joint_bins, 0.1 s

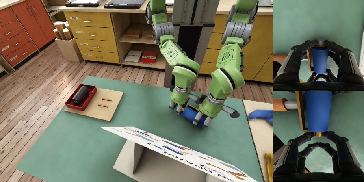R joints -20 -20 84 33 48 -126 93, 453 -46 30, -8 4 -100, 88 -47 -9, 13, tips 19 -15 146, 18 14 146, -18 5 143, -18 -4 143. L joints -17 -10 82 23 141 117 -55, 510 65 34, 0 0 -100, 84 -54 0, 13, tips 19 21 146, 18 -8 146, -18 -38 146, -18 35 146. Torso joints 670. Base. Camera 884 -123 603, -65 -20 -73, -21 97 -8

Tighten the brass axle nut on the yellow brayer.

132 137 126 118 138 123 128 1 128 128 128 128 128 128 128 128 128 128 128 128 128 128 128 128 128 128 128 1 128 128 128 128 128 128 128 128 128 128 128 128 128 128 128 128
